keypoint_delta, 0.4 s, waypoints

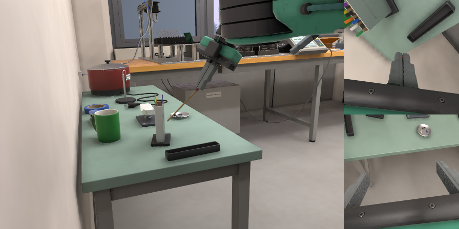R 384 36 970, -76 65 4, -19 -27 94, 110. L 73 124 748, -53 85 -6, 67 37 -65, 0. Camera 318, -1 27 96, 100 5 0

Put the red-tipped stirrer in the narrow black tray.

R500500499499500501499499501 L538573500465471474467470487
